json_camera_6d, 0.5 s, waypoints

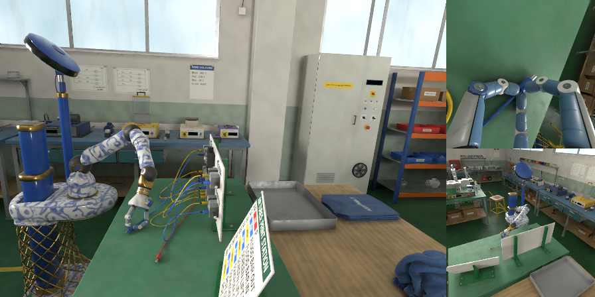R -397 348 1174, -21 92 -34, -94 -29 -20, 10, tips 0 -11 132, 15 7 132, -9 7 133. Base. Camera 647, 4 -97 -24
{"arm": {"position": [-0.397, 0.348, 1.174], "rotation": [0.279, -0.273, -0.921, -0.937, -0.286, -0.200], "gripper": 0.010, "thumb": [0.000, -0.011, 0.132], "index": [0.015, 0.007, 0.132], "middle": [-0.009, 0.007, 0.133]}, "base": [0.000, 0.000, 0.000]}

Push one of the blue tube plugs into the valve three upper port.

{"arm": {"position": [-0.397, 0.352, 1.175], "rotation": [0.281, -0.271, -0.921, -0.936, -0.289, -0.200], "gripper": 0.000, "thumb": [0.000, -0.008, 0.131], "index": [0.010, 0.005, 0.130], "middle": [-0.004, 0.002, 0.130]}, "base": [0.000, -0.001, 0.000]}
